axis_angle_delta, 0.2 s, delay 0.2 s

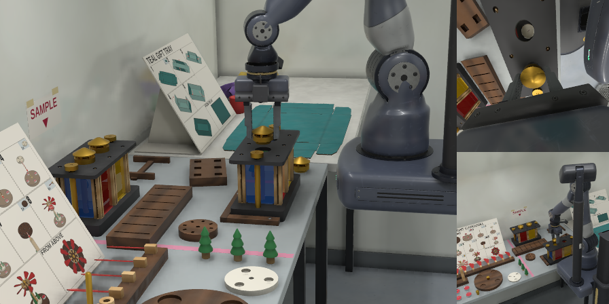R 335 75 170, 0 0 -100, -100 -10 0, 46. Base. Camera 36 1616 620, 23 -93 -30, -97 -23 -3

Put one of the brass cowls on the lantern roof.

position: 0.0 0.1 -0.8; rotation: -0.82 -0.46 0.33 0.2; gripper: 3.7
base: 0.0 0.0 0.0
